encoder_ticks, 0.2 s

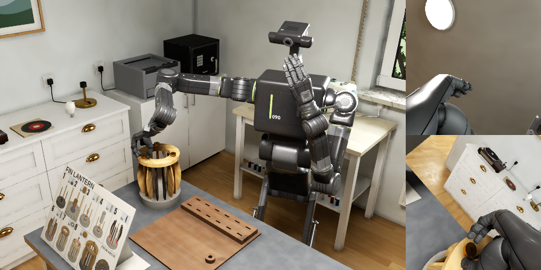R joints 111 68 -114 100 66 -105 122, 421 -496 1081, 0 0 -100, -8 -100 0, 32, tips 15 23 124, 23 70 125, 6 70 126, -10 41 61, -21 40 56. L joints 28 -2 -18 136 -60 25 -168, 221 38 1453, -58 -62 53, -65 -4 -76, 96, tips 15 12 123, 21 -106 124, 4 -106 125, -13 -107 122, -28 -104 102. Torso joints 381. Base. Camera 1668 294 1885, -83 -35 -44, -39 92 0
3311,2826,751,3187,2793,852,3430,32,15,23,124,23,70,125,6,70,126,-10,41,61,-21,40,56,2372,2026,1848,3593,1362,2331,142,96,15,12,123,21,-106,124,4,-106,125,-13,-107,122,-28,-104,102,381,0,0,2048

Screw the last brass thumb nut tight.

3322,2874,753,3241,2741,913,3308,32,15,23,124,23,70,125,6,70,125,-10,41,64,-21,40,58,2373,2027,1846,3594,1361,2330,142,96,15,12,123,21,-106,124,4,-106,125,-13,-107,122,-28,-104,102,381,0,0,2048
